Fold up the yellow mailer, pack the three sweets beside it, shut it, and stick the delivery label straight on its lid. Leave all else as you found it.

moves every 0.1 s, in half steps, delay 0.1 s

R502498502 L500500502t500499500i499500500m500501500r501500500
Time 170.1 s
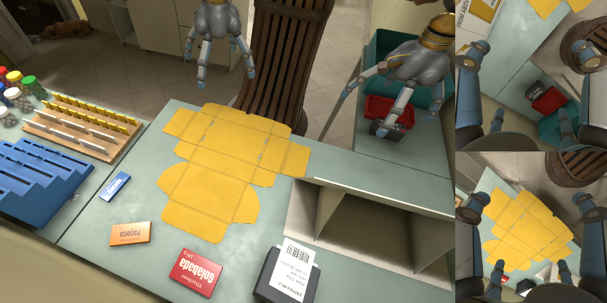C555 R493608409500600500590500456195t500390679i609500679m500609679r391500679e439544497 L611613369500600500410500544195t500610679i610500679m500390679r390500679e547547451

R495506495500508500500t500506500i494500500m500494500r506500500 L482504501500514500500t500494500i494500500m500506500r506500500
R483516482500522498500t500512500i489500500m500489500r511500500 L455514499498534500500t500488500i488500500m500512500r512500500
R478522475501532496500i489500500m500489500r511500500 L437520497498546500500t500489500i488500500m500512500r512500500
R476524473501534496500t500509500i489500500m500489500r511500500 L431520496498550502500t500491500i489500500m500511500r511500500
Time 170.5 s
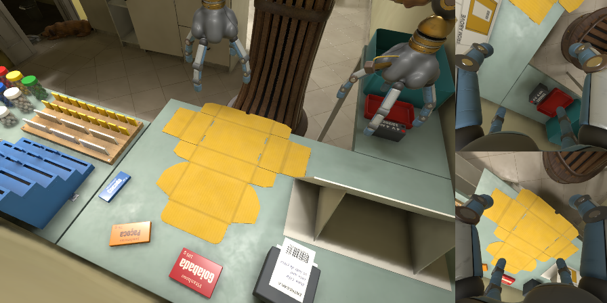C555 R491611406501600500584499446183t500399679i601500679m500601679r399500679e440545497 L605616368500600499419500558182t500601679i601500679m500399679r399500679e547549454

R475524471500532498500t500506500i489500500m500489500r511500500 L431522496498550502500t500494500i489500500m500511500r511500500
R477524471500532498500t500505500i489500500m500489500r511500500 L431522496498550502500t500495500i489500500m500511500r511500500
R478522473500534498500t500505500i489500500m500489500r511500500 L433522498500550500500t500495500i489500500m500511500r511500500
R476522473500534498500t500507500i489500500m500489500r511500500 L433520496498550502500t500493500i489500500m500511500r511500500
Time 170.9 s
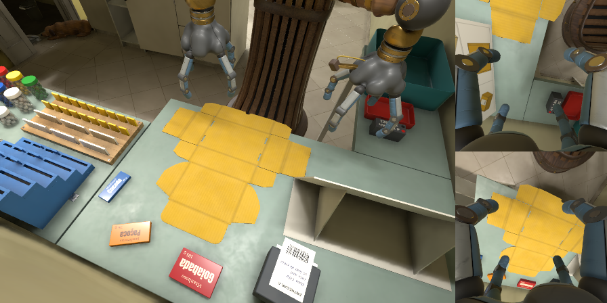C555 R486616399504600501568498427161t500407679i588500679m500588679r412500679e444547496 L589620367499600499447501585161t500592679i588500679m500412679r412500679e549553463

R476524473500532498500t500508500i489500500m500489500r511500500 L433522498498550502500t500492500i489500500m500511500r511500500e509510517
R478524473500532498500t500508500i489500500m500489500r511500500 L431520496498550502500t500492500i489500500m500512500r512500500
R478522473500532498500t500508500i489500500m500489500r511500500 L433520496498550502500t500491500i488500500m500512500r512500500
R476522473500532498500t500509500i489500500m500489500r511500500 L433522496498550502500t500491500i488500500m500512500r512500500
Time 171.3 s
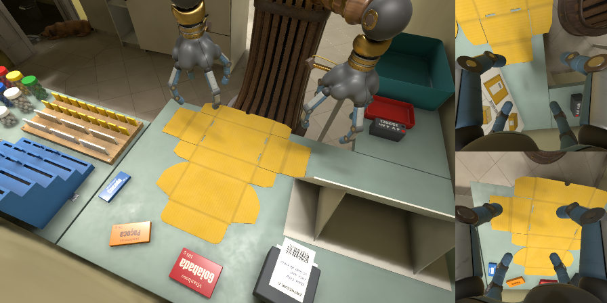C555 R480622393506600501548498412140t500416679i576500679m500576679r424500679e447548493 L574625366499600499482501598138t500583679i575500679m500425679r425500679e551556468

R475522471500532498500t500509500i488500500m500488500r512500500e509494478 L433522496498550502500t500491500i488500500m500512500r512500500
R478522473500534498500t500509500i488500500m500488500r512500500e509494478 L433520496498550502500t500491500i488500500m500512500r512500500
R478522473500534498500t500509500i488500500m500488500r512500500e511494478 L433520498498548502500t500491500i488500500m500512500r512500500
R478524473499532496500t500511500i487500500m500487500r513500500 L433522498498548502500t500489500i488500500m500512500r512500500
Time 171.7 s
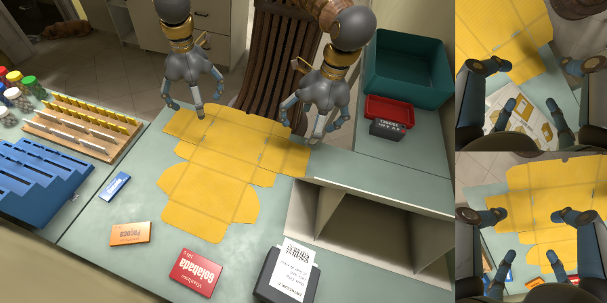C555 R475627387509600500524498403115t500427679i562500679m500562679r438500679e450547490 L559630364498600499521502598113t500572679i561500679m500439679r439500679e554559470

R476522473500532498500t500512500i487500500m500487500r513500500 L433520496498550502500t500488500i487500500m500512500r512500500
R478522473500532498500t500512500i487500500m500487500r513500500 L435520496498550502500t500488500i487500500m500513500r513500500e500494484
R478522473500532498500t500513500i494500500m500493500r506500500 L433520496498550502500t500487500i494500500m500506500r506500500e495492482
R478522473500534498500t500513500i494500500m500494500r506500500 L431520496498550502500t500487500i494500500m500506500r506500500e495492479
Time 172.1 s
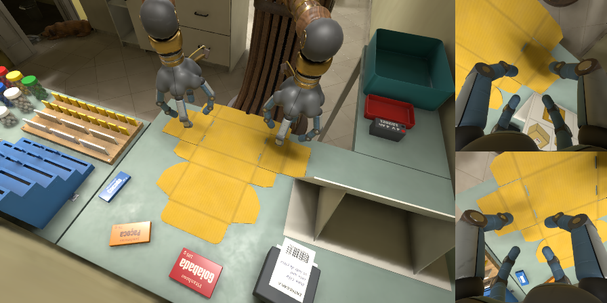C555 R470633380511599499500499400086t500442679i547500679m500547679r453500679e452546485 L544635363497600500555502583085t500558679i546500679m500453679r453500679e555560468

R478522473500534498500t500513500i496500500m500496500r504500500 L433520496498550502500t500487500e494490477
R478522473500532498500t500503499i493500498m500493498r507500498 L433520496498550502500t500497499i493500498m500507498r507500498
R478522473500532498500t500510496i482500494m500482494r518500494 L433520496496548503500t500490496i483500494m500518494r518500494
R478522473500532498500t500502499i498500499m500499499r502500499 L435520496496548503500t500498499i498500499m500502499r502500499
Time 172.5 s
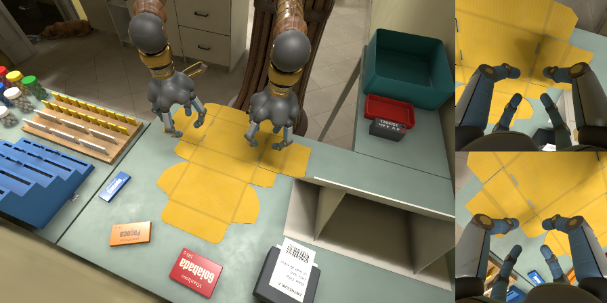C555 R464638374513599497475500403068t500454679i541500678m500541678r459500678e456544479 L528640362496600500583503556067t500546679i541500678m500459678r459500678e554558464

R485516480498524498500t500508498i493500498m500493498r507500498 L453514497498536502500t500491498i493500498m500507498r507500498
R495504493498512500500t500498502i509500503m500509503r491500503 L480504501500516502500t500503502i509500503m500491503r491500503
Rt500500501 Lt500501501
Rt500498502 L503496504498500502500
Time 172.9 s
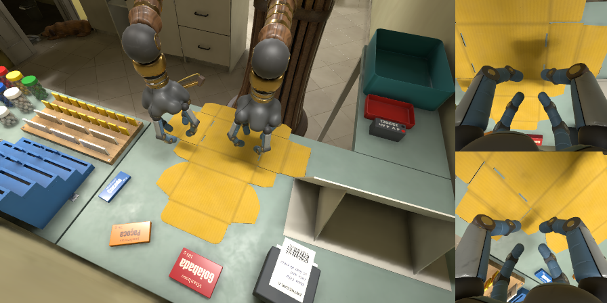C555 R461641370513599495460500408059t500459678i537500677m500537677r463500677e459541474 L519643361495600501593504537058t500541678i537500677m500463677r463500677e553556460

R503498504 Lt500500501
hold
hold
hold
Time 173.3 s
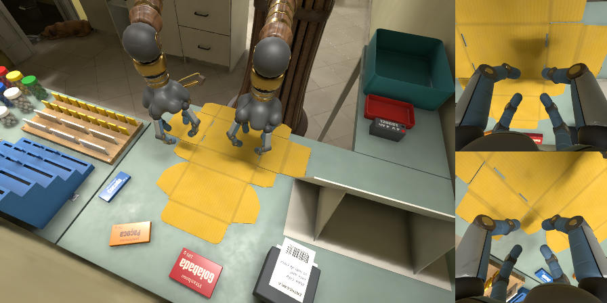C555 R461641370513599494461500408065t500458679i542500679m500542679r458500679e459542475 L519643362495600500593505537064t500542679i542500679m500459679r459500679e554556461

hold
R503494504 L505498503
hold
hold
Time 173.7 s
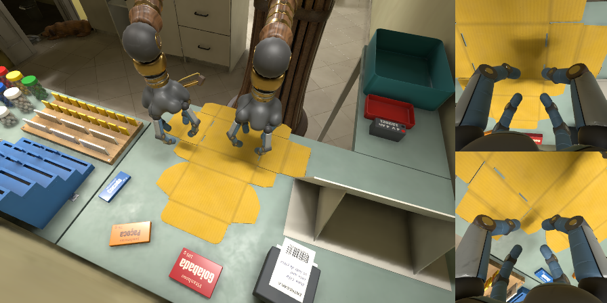C555 R461641370513599494461500408065t500458679i542500679m500542679r458500679e458542475 L520643362495600500593505537064t500542679i542500679m500459679r459500679e554556461

R503498504
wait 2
L502496502e508500487
Le524510482
Le532514481
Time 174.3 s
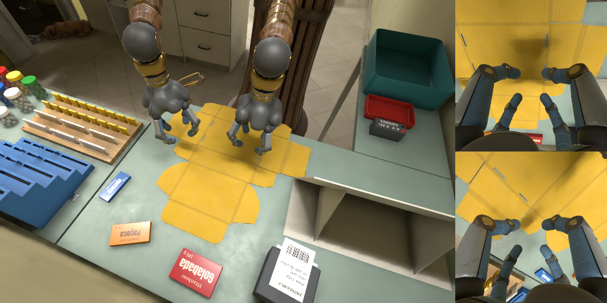C555 R461641370513599495461500408065t500458679i542500679m500542679r458500679e458542475 L520643362495600500593505537064t500542679i542500679m500459679r459500679e555557461

Le529512479
Le527510480
L502500502e527510480
Le527508480
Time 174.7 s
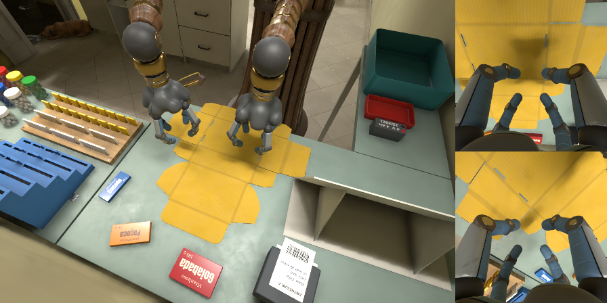C555 R461641370513599494461500408065t500458679i542500679m500542679r458500679e458542475 L520643362495600500593504537064t500542679i542500679m500459679r459500679e562561459

Le525506480
Le523506480
Le523504478
Le523502478
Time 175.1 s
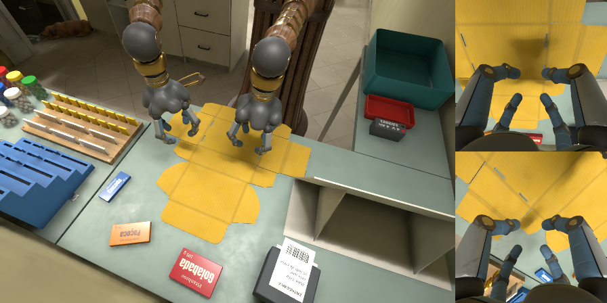C555 R461641370513599494461500408065t500458679i542500679m500542679r458500679e458542475 L520643362495600500593504537064t500542679i542500679m500458679r459500679e568563456

Le521502479
Le521502479
hold
Le506496485
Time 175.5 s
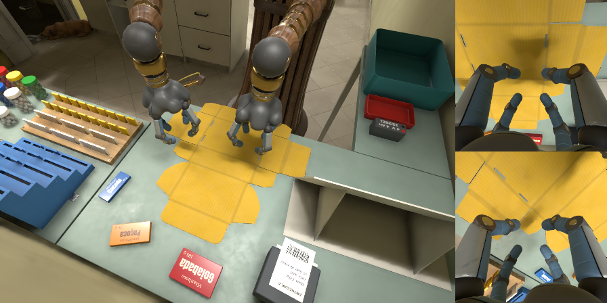C555 R461641370513599495461500408065t500458679i542500679m500542679r458500679e458542475 L520643362495600500593504537064t500542679i542500679m500458679r459500679e574565453

hold
hold
hold
hold
Re517502489
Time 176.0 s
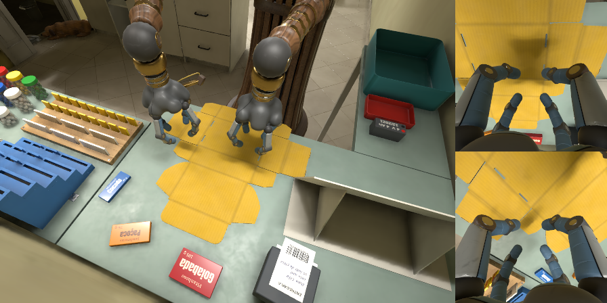C555 R461641370513599495461500408065t500458679i542500679m500542679r458500679e458542475 L520643361495600500593505537064t500542679i542500679m500458679r459500679e576565452

Re527510492
Re531512491
Re529508490
Re529506490
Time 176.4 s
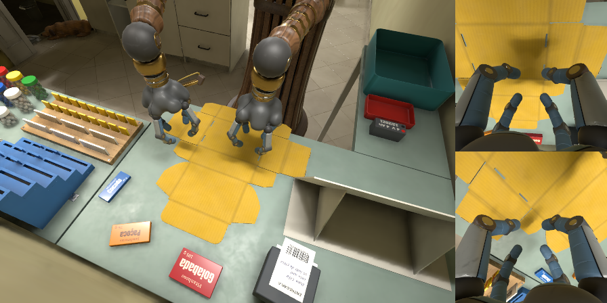C555 R461641370513599495461500408065t500458679i542500679m500542679r458500679e462544475 L520643361495600500593505537064t500542679i542500679m500458679r459500679e576565452

Re527504488
Re527504488
Re527504488
Re526502486
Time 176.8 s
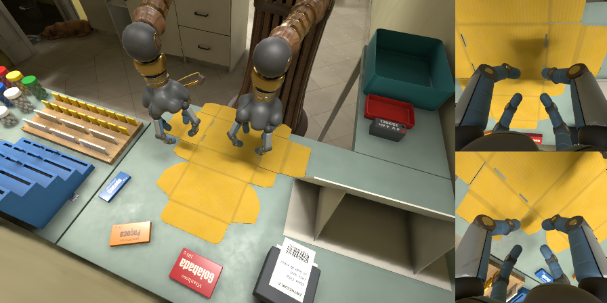C555 R461641370513599495461500408065t500458679i542500679m500542679r458500679e468547475 L520643361495600500593505537064t500542679i542500679m500458679r459500679e576565452

Re526500486
Re524498486
Re524498486
Re524498484
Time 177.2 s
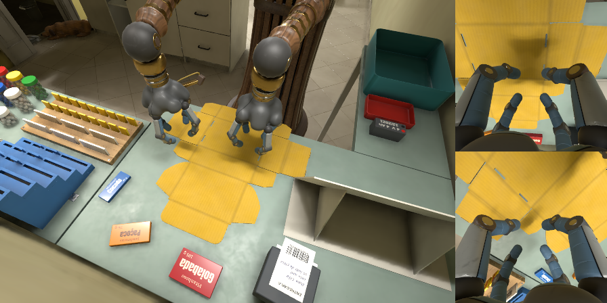C555 R461641370513599494461500408065t500458679i542500679m500542679r458500679e473549475 L520643361495600500593505537064t500542679i542500679m500458679r459500679e576565452

Re524496484
hold
hold
hold
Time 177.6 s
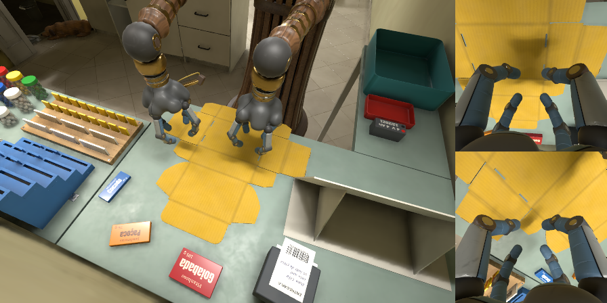C555 R462641370513599495461500408065t500458679i542500679m500542679r458500679e478550474 L520643361495600500593505537064t500542679i542500679m500458679r459500679e576565452

hold
R501498504 L501498504 B501499501
R501498508 L501498508 B502499502
R502498514 L501498510 B504498503
R502498516500502500500 L502500512500502500500 B506497504
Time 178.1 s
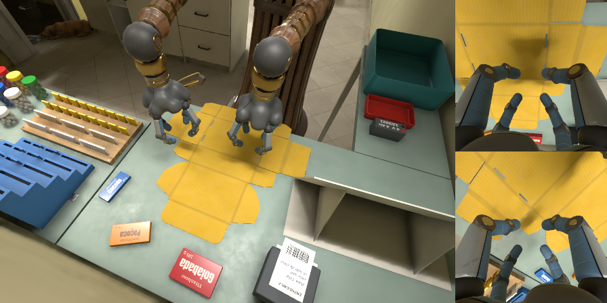C555 R462641370513599495461500408065t500458679i542500679m500542679r458500679e478551474 L520643362495600500593505538064t500542679i542500679m500458679r459500679e576565453

R503498520 L502500514 B507496505
R501498522500502500500 L502498516500502500500 B508496506
R504500526500504500500 L502496518500504500500 B509495507
R506498528 L505498522 B510494508
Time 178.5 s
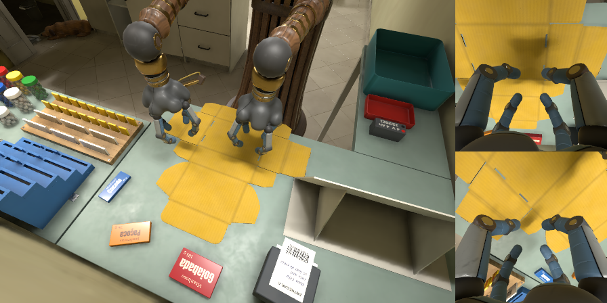C555 R462641370513599494461500408065t500458679i542500679m500542679r458500679e476555475 L520643362495600500592505538064t500542679i542500679m500458679r459500679e576566453

R506498530500502500500 L505500522500502500500 B511493509
R504498530500504500500 L503500524500504500500 B512493509
R504500532 L501498524 B513493510
R504500534500504500500 L503500526500504500500 B514493510
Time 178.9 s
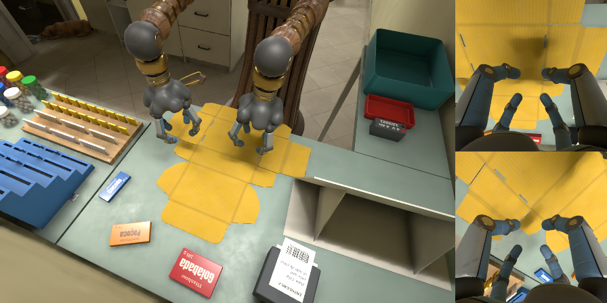C555 R462641370513599494461500408065t500458679i542500679m500542679r458500679e475560477 L520643362495600500592505538064t500542679i542500679m500458679r459500679e575568453

R505500536500504500500 L505498526500504500500 B514492511
R505498536502504500500 L504498528502504500500 B514492511
R505498538502504500500 L504498530502504500500 B514492511
R505498538500504500500 L502498528500506500500 B514492511
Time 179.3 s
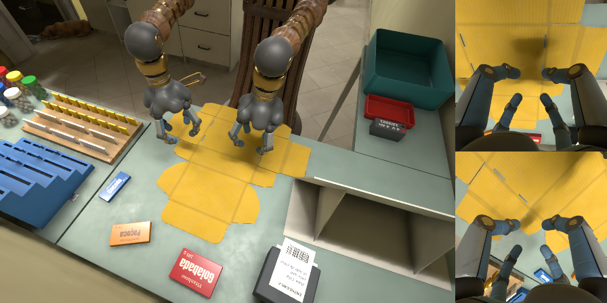C555 R462641370513599494461500408065t500458679i542500679m500542679r458500679e473564477 L521643362495600500592505538064t500542679i542500679m500458679r459500679e575570454

R504498536500504500500 L502498526 B514492511
R504498534500504500500 L504500528500504500500 B514493510
R506500534500504500500 L503498526500504502500 B514493510
R505500532500504500500 L505500524500504500500 B513493510
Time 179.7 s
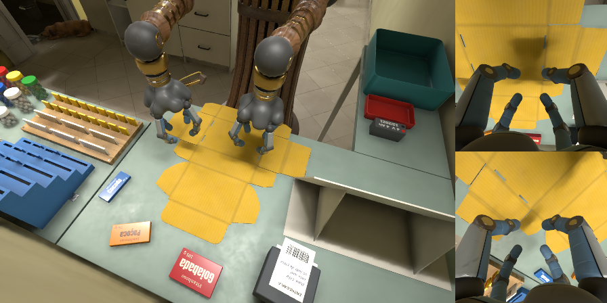C555 R462641370513599494461500408065t500458679i542500679m500542679r458500679e471568478 L521643362495600500592505538064t500542679i542500679m500458679r459500679e575572454

R505500530502504500500 L505500522500504500500 B512493509
R503498528 L503498522 B511494508
R502498526500502500500 L502498520502502500500 B510495508
R504498522 L502498516500504500500 B509495507
